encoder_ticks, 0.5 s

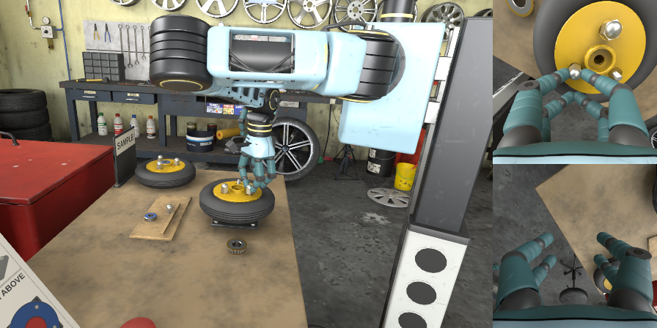R joints 103 46 -109 110 -85 78 153, 445 -167 171, 0 0 -100, 3 100 0, 58, tips 18 -37 131, 19 37 131, -19 37 131, -19 -37 131. L joints 93 39 -112 133 -102 74 67, 304 94 104, 0 -1 -100, 88 -48 0, 12, tips 18 14 130, 19 -13 131, -19 -6 128, -19 5 128. Torso joints 724. Base. Camera -8 779 426, 42 -84 -34, -89 -46 5
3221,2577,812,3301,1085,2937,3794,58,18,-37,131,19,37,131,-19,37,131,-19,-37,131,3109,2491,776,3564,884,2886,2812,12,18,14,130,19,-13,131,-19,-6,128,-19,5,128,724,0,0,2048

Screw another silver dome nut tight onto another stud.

3223,2577,813,3301,1086,2939,3794,58,19,-38,131,19,38,131,-19,38,131,-19,-38,131,3172,2535,713,3607,894,2849,1954,0,18,5,127,19,4,124,-19,3,124,-19,-3,124,722,0,0,2048
